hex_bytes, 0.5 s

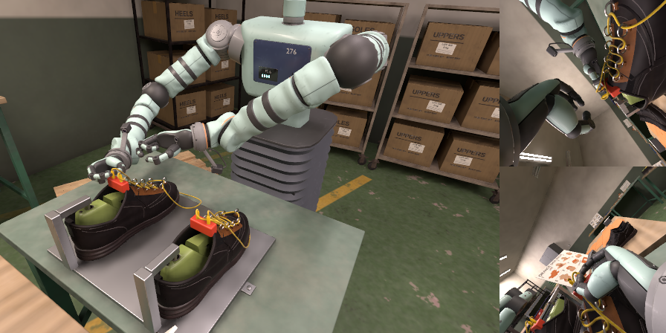R -271 336 508, 70 -17 -69, -70 1 -71, 0, tips 16 33 90, 16 44 92, 5 37 53. L -209 293 514, -58 16 -80, 81 5 -58, 6, tips 15 -26 91, 15 -53 91, 6 -36 62. Base. Camera 491, 3 50 86, 100 -6 0

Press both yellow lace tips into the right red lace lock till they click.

8818087B27FE804807FFF7D76BD8DA7B59278F780080080077BC2A6F88487CF62AAF77E78AB8017EC75A800800800800800800800
